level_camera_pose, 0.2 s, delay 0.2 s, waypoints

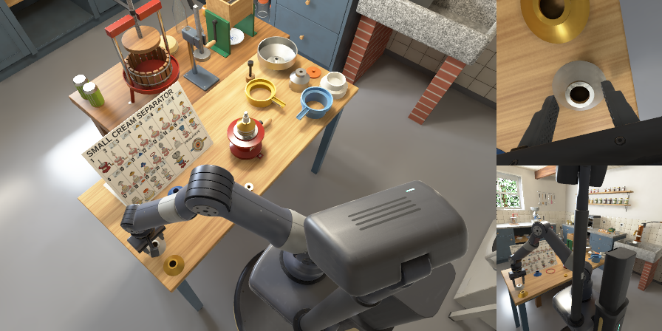R -313 1120 355, 0 100 0, -66 -1 -75, 54. Base. Camera 1155, 1 86 51, 100 -1 0
R422780339500600500434499425054 B500500500

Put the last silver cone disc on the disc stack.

R421781339500600500435500424054
